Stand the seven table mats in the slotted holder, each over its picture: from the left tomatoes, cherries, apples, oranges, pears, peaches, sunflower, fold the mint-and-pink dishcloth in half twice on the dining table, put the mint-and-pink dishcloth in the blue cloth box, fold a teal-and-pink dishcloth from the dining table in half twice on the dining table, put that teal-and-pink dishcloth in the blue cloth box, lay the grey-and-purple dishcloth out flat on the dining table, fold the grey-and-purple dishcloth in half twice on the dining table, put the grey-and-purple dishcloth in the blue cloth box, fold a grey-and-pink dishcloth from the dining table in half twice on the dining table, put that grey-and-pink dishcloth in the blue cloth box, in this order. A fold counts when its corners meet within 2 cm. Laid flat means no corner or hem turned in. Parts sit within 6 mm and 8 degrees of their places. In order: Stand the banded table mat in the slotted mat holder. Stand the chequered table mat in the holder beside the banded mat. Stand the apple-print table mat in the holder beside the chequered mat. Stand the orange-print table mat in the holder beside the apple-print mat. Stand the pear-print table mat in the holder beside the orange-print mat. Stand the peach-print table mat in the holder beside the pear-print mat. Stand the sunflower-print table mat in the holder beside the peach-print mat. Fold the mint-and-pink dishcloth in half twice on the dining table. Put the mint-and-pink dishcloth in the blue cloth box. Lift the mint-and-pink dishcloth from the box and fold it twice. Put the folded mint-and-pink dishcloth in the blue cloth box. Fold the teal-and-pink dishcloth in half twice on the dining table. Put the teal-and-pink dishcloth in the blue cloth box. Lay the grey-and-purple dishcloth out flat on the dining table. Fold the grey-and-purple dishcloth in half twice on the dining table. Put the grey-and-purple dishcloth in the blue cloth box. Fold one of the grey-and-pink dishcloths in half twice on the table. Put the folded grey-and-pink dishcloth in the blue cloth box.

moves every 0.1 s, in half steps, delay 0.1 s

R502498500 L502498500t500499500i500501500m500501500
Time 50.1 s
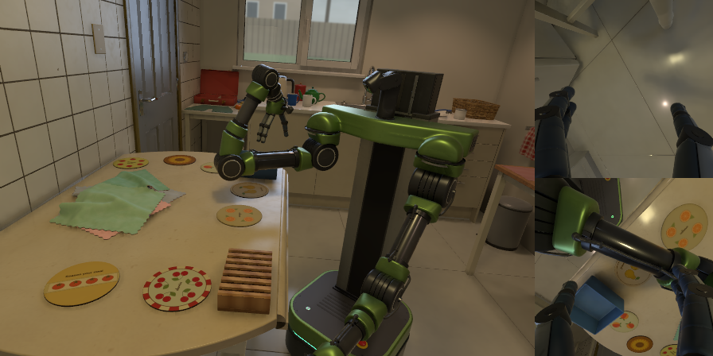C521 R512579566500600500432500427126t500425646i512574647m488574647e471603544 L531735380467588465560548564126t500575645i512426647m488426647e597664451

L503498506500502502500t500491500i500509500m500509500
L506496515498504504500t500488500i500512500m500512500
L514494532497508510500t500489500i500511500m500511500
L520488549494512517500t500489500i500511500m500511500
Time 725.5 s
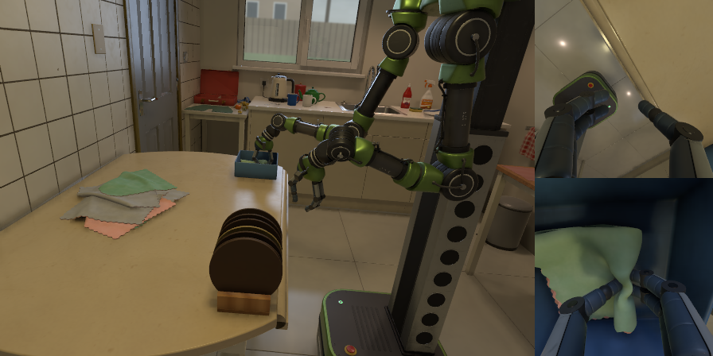C521 R503635634500600500600500499002t500491642i512510646m488510645e597576593 L534610483489599509426486566039t500529646i512472646m488472646e637579469

R492498499
R492498499
R494498499
R494500499
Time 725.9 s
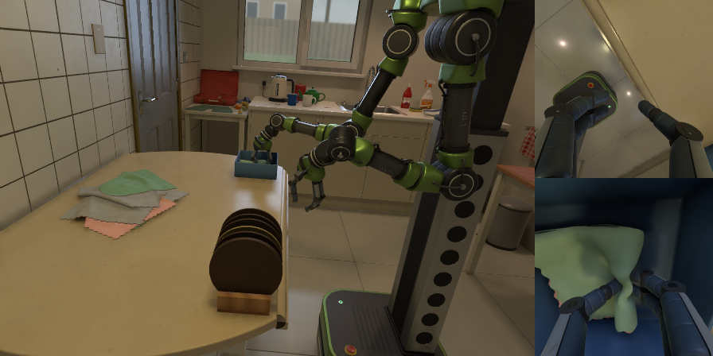C521 R501635634500600500600500499002t500491642i512510646m488510645e595576593 L534610483489599509426486566039t500529646i512472646m488472646e637579469

hold
hold
hold
R502498500500500504500
R502500500501500510500
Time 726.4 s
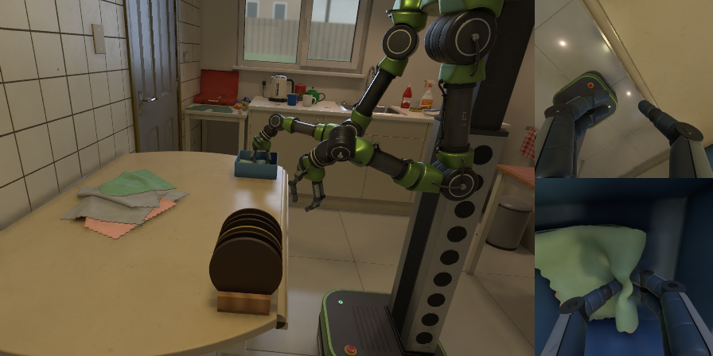C521 R501635634500600500600500499002t500491642i512510646m488510645e595575593 L534610483489599509426486566039t500529646i512472646m488472646e637579469

R502502500500500518500
R500502498501502524500
R500502498501502524500
R500502500500500520500
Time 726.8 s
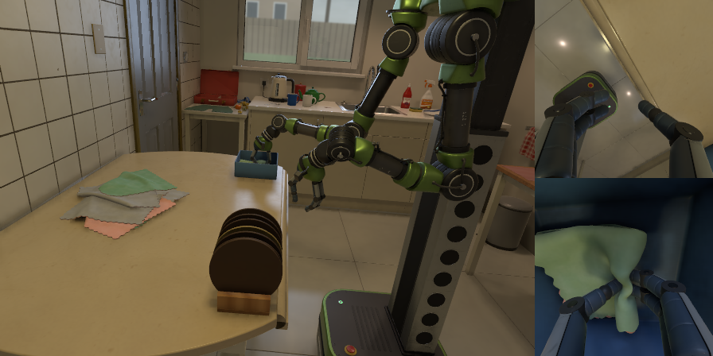C521 R500635634489599500599511499002t500491642i512510645m488510645e600577591 L534610484489599509426486566039t500529646i512472646m488472646e637579469

hold
R500500500
hold
hold
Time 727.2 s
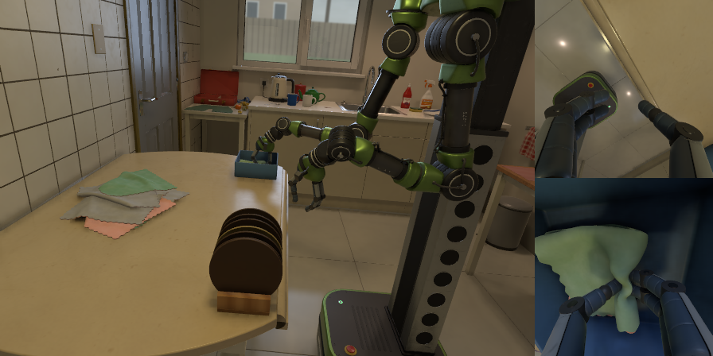C521 R500636634483599500599517499002t500491642i512510645m488510645e602578591 L534610483489599509426486566039t500529646i512472646m488472646e637579469

hold
R510500499t500513494i500488495m500488495
R518502498500500498500t500501499i500499499m500500499
R522502499500500496500t500486502i500513501m500513501
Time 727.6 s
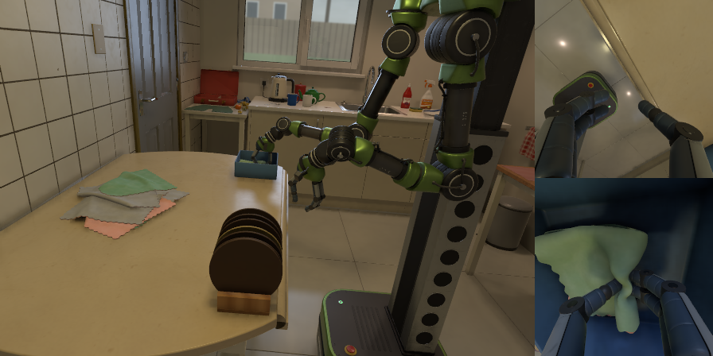C521 R501636634483599500599517499003t500490643i512511646m488510645e603578590 L534610483489599509426486566039t500529646i512472646m488472646e637579469

R518502498501500492500t500481503i500517501m500518501
R514500500501500492500t500480503i500518501m500518501
R512498499501500492500t500484501i500509500m500509500
R510498499501500494500t500489501i500503500m500503500
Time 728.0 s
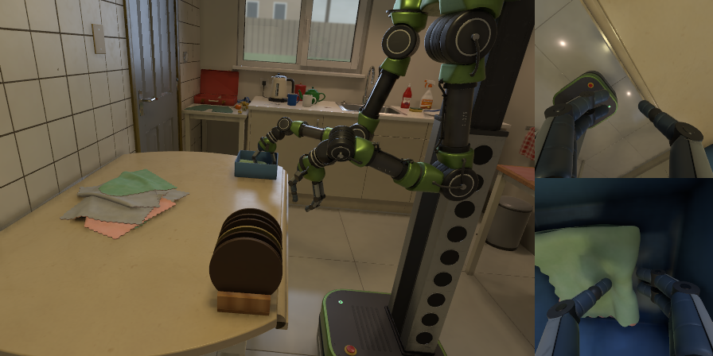C521 R504636634487599500599513499041t500470645i512528647m488528646e603578590 L534610483489599509426486566039t500529646i512472646m488472646e637579469

R510500499t500493500
R508498499500500496500
Rt500499500
Rt500501500
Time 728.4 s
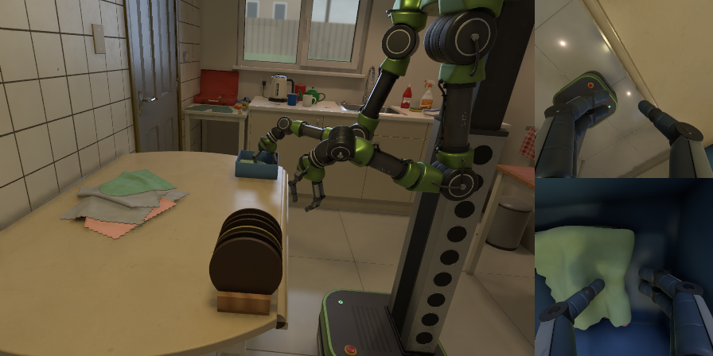C521 R505636634490599500599510499046t500465645i512528647m488527646e603578590 L534610483489599509426486566039t500529646i512472646m488472646e637579469

Rt500502500
Rt500503501
Rt500504501m500502501
Rt500505500
hold
Rt500504499
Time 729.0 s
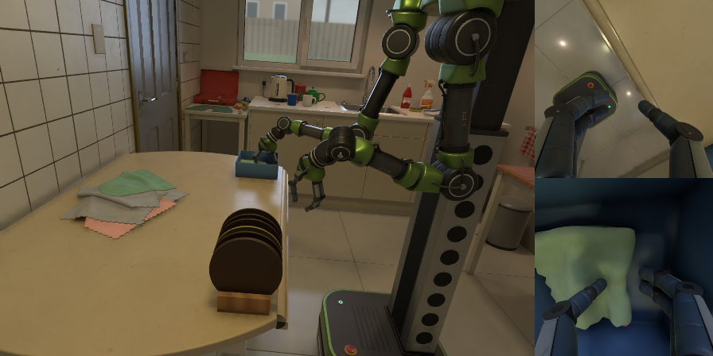C521 R505636634490599500599510499043t500469646i512528647m488529647e603578590 L534610483489599509426486566039t500529646i512472646m488472646e637579469

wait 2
Rm500500499
Rt500501500
R500498500m500500499
R498494500
R494486499
R490478499
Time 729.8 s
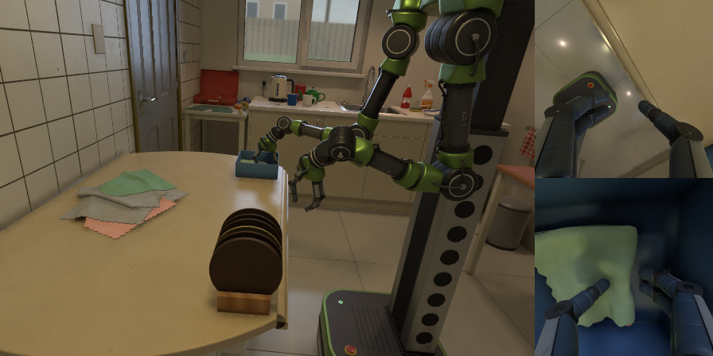C521 R505635634490599500599510499039t500472645i512528647m488528646e603578590 L534610483489599509426486566039t500529646i512472646m488472646e637579469

R486466496500498502500
R483456492500494500500t500499500
R479444487500490500500
R478434485500488500500
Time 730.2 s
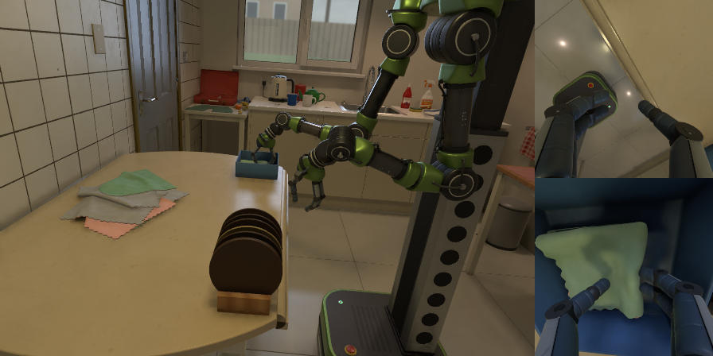C521 R502629633490599500599510502040t500472645i512528647m488528646e600577591 L534610484489599509426486566039t500529646i512472646m488472646e637579469

R478432485500486500500t500499500
R480436485498486500500
R483450488498490500500
R489464491500492500500
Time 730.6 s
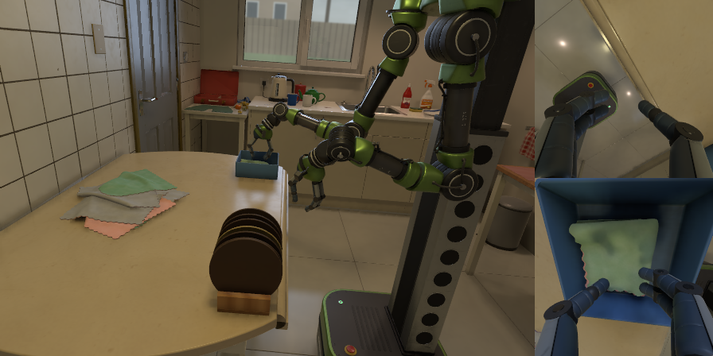C521 R497618630490599499599510510040t500471645i512528647m488528646e597576593 L534610483489599509426486566039t500529646i512472646m488472646e637579469

R497480494500496500500
hold
hold
hold
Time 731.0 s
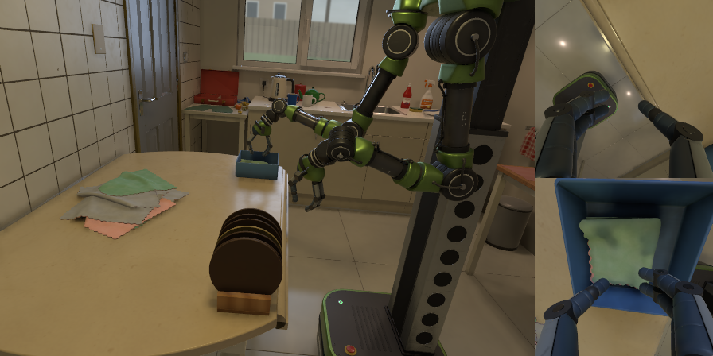C521 R497616630490599499599510511040t500471645i512528647m488528646e596576593 L534610483489599509426486566039t500529646i512472646m488472646e637579469

hold
R497496496500496502500t500508500i500492500m500492500 L492500503t500491500i500508500m500508500
R493494491500490502500t500512500i500488500m500489500 L477500507502504502500t500488500i500511500m500511500
R484488482500482502500t500512500i500488500m500489500 L452502514504506502500t500489500i500511500m500511500
R477484475500474504500t500502499i500498499m500498500 L431504522505510505500t500496499i500502500m500502500
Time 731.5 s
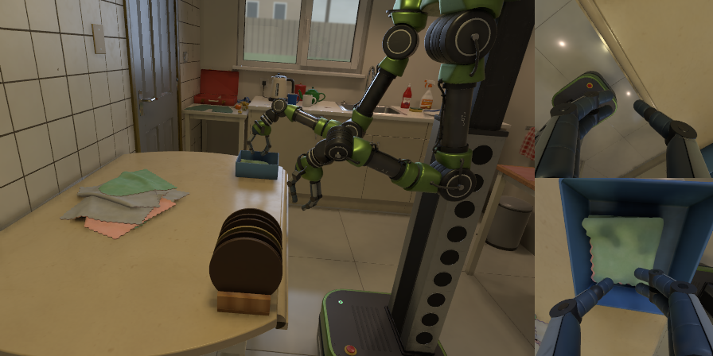C521 R496615629489599498598511516021t500481645i512519647m488520646e595575593 L531610485489599510427485567020t500519646i512481646m488481646e633579469

R472480468500468504500t500509497i500492498m500493498 L414506528507512505500t500489496i500508498m500508498
R470480466500464504500t500501500i500499500m500499500 L408506529507512507500t500497499i500501500m500501500
R470482462498462504500t500509497i500492498m500493498 L406506531507512507500t500491497i500508498m500508498
R473484460497462506500t500514494i500488496m500489496 L406504531507512507500t500504502i500500501m500500501
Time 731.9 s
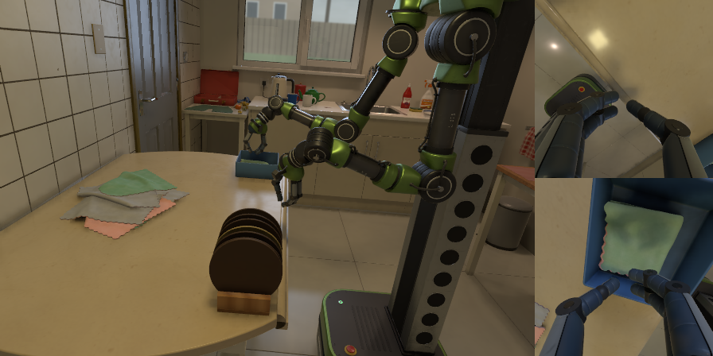C521 R490612623488599496593513535012t500486644i512514646m488516645e590574594 L515611490487598515433480571009t500512643i512485646m488485646e618581468

R473490456497462506500t500499501i500500501m500500501 L405504533507512507500t500498499i500503499m500503499
R474492452495462505500t500503500i500497500m500497500 L406504531507512507500t500506502i500498501m500498501
R474496448495462505500t500490505i500507503m500505503 L406504531507512507500
R474496448495464505500 L406504531507512507500t500504502
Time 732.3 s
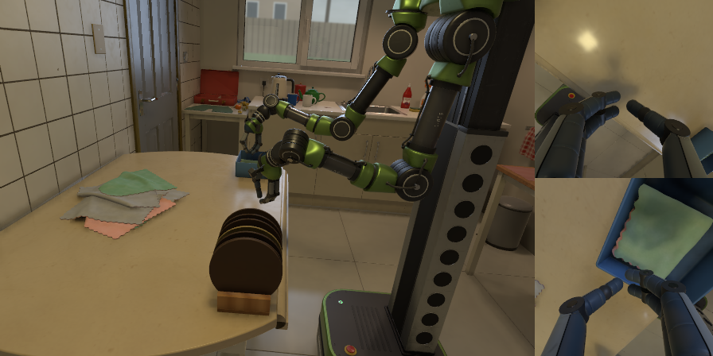C521 R485611614486599490580517557007t500488644i512511646m488512646e586572595 L496612496485597520440475575012t500515645i512486646m488486646e602580469

R474498448495464505500 L410504529507512507500m500499501
R476498453495466505500 L416504528507512507500
R483498462498472504500 L433502522505510507500
R487498472498480504500 L452502516
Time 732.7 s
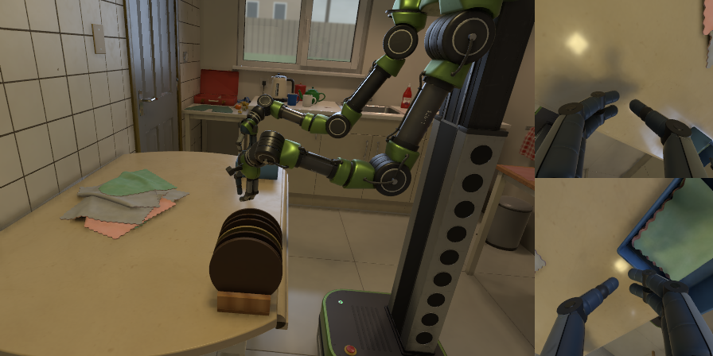C521 R481611607486598486569520570013t500484646i512514647m488514646e581569595 L483613501484595525445470578014t500516646i512485646m488485647e588577469

L475500507
L490498503
R502498498
R502498498500500500500
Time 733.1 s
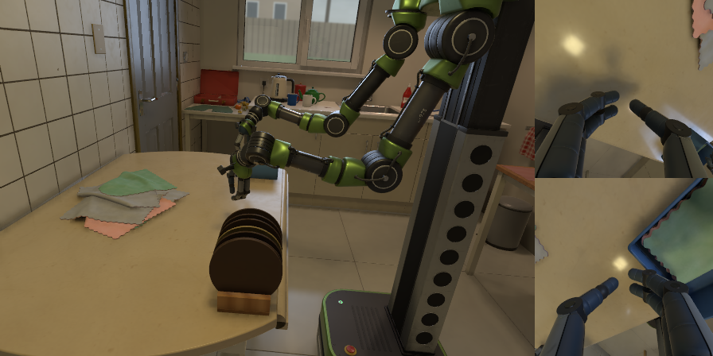C521 R480611605485598484565521573013t500484646i512514647m488514646e580569595 L480613502483595525446470579014t500516646i512485646m488485647e585576470

hold
hold
B504500500
B512500500
B521500500
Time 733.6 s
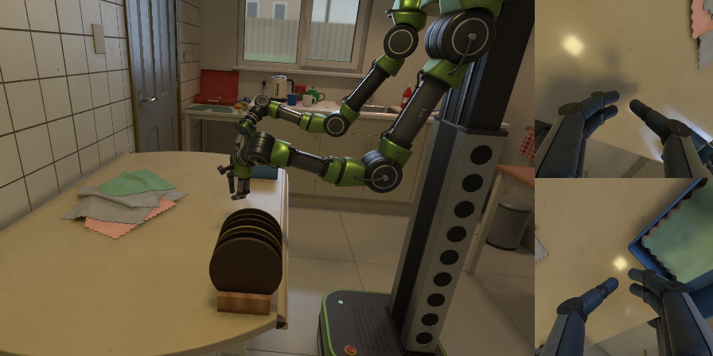C521 R479611605485598484565521573013t500484646i512514647m488514646e578569595 L479613502482595525446469579014t500516646i512485646m488485647e583576470

B528500500
B536500500
B542500500
B548500500
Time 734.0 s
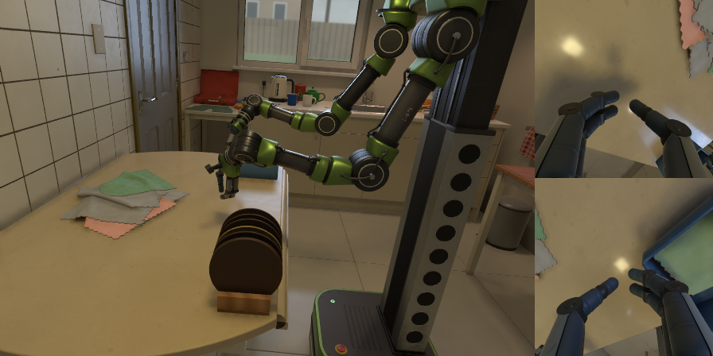C521 R463611606486598484565521573013t500484646i512515647m488514646e563568597 L463614503483595525446469579014t500516646i512485646m488485647e568576471

B552500500
B555500500
B556500500
B556500500
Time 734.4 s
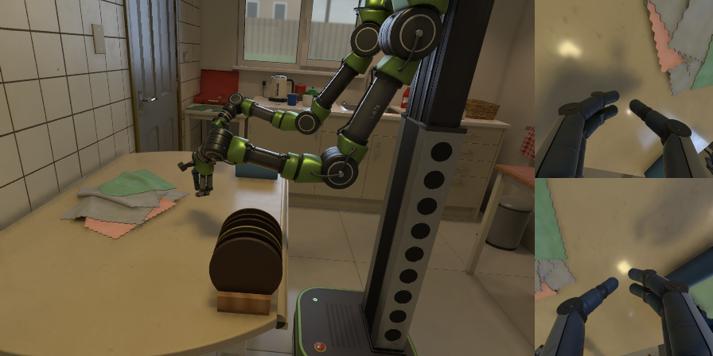C521 R444611608486598484565521573013t500484646i512515647m488514646e541569598 L444614505483595525446469579014t500516646i512485646m488485647e546576472

B555500500
B553500500
B549500500
B544500500
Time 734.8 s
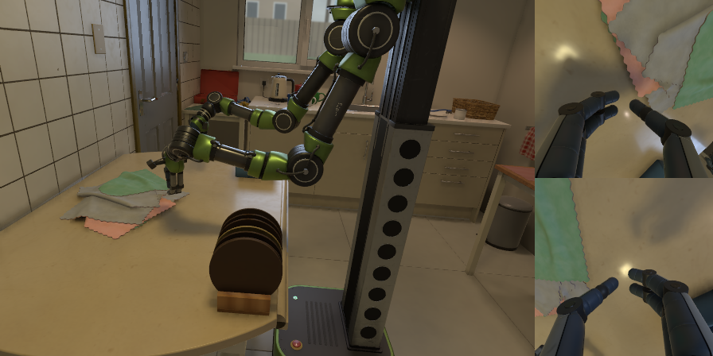C521 R421611609486598484565521573013t500484646i512515647m488514646e519569600 L421614506483595525446469579014t500516646i512485646m488485647e524576474

B538500500
B532500500
B524500500
B515500500
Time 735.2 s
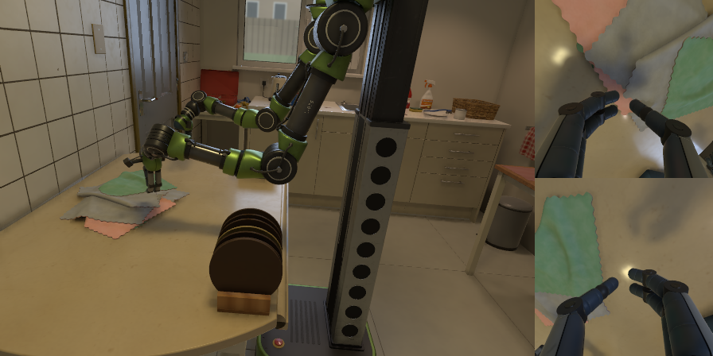C521 R406611610486598484565521573013t500484646i512515647m488514646e505569600 L406614507483595525446470579014t500516646i512485646m488485647e510576475

B506500500
L506496499
hold
hold
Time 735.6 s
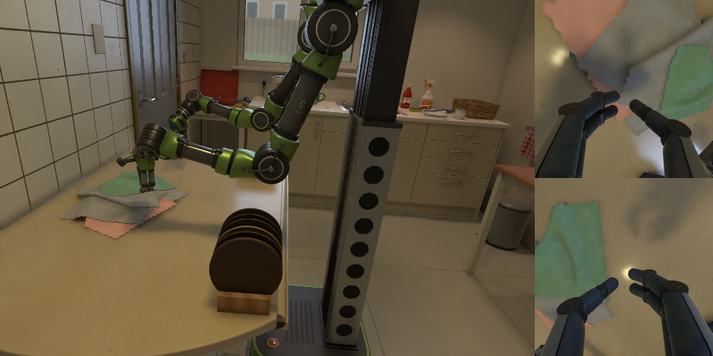C521 R404611611486598484565521573013t500484646i512515647m488514646e504569601 L404613507483595525446469579014t500516646i512485646m488485647e509576475

hold
hold
hold
hold
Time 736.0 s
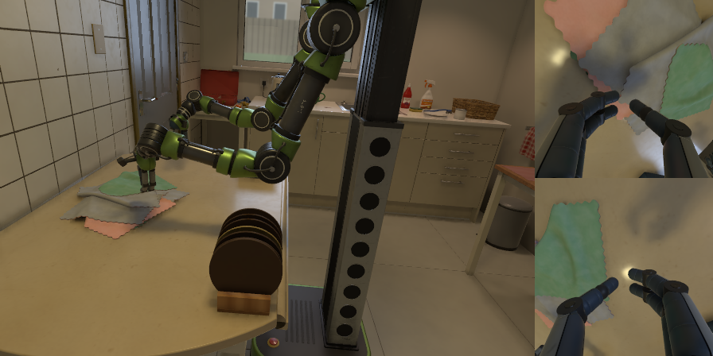C521 R403611611486598484565521573013t500484646i512515647m488514646e503569601 L403614507483595525446469579014t500516646i512485646m488485647e508576475

hold
hold
hold
hold
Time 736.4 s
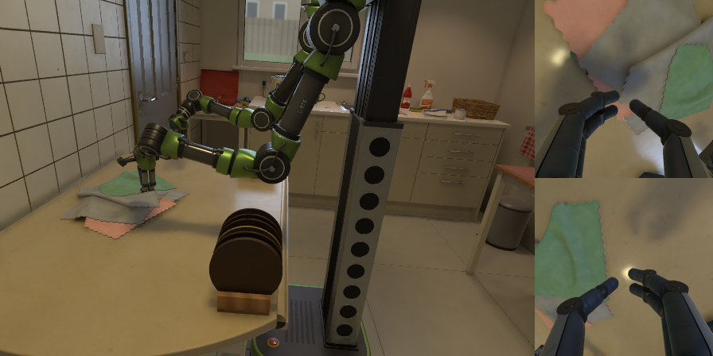C521 R404611610486598484565521573013t500484646i512515647m488514646e503569601 L403613507483595525446469579014t500516646i512485646m488485647e509576475

hold
R501502492500498500500 L500502504
R498506482500494500500 L497508510502498502500
R492514463498490502500 L491516521504494502500
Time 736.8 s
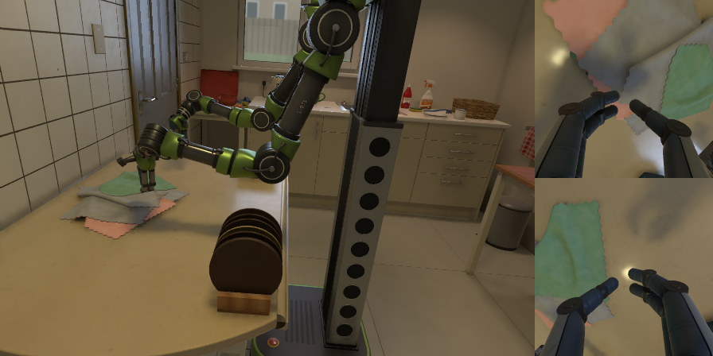C521 R403611610486598484565521573013t500484646i512515647m488514646e503569600 L403614508483595525446469579014t500516646i512485646m488485647e508576475

R488522448498486502500 L486524531505492505500
R484528436496482502500 L483530538507490505500
R484530432496480502500 L483532542507490507500
R483530427496480503500 L481534542509490507500
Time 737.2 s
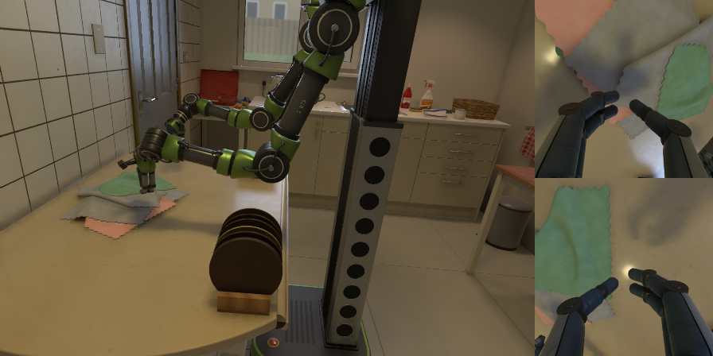C521 R401615601487597482558523578013t500484646i512515647m488514646e500568598 L400618513479594527443466575014t500516646i512485646m488485647e508576477

R485530428496480503500 L483536540507490507500
R485530428498480504500 L486534531507492505500
R482530429498482504500 L491530523503494504500
R484534434498482502500 L495526511503496504500
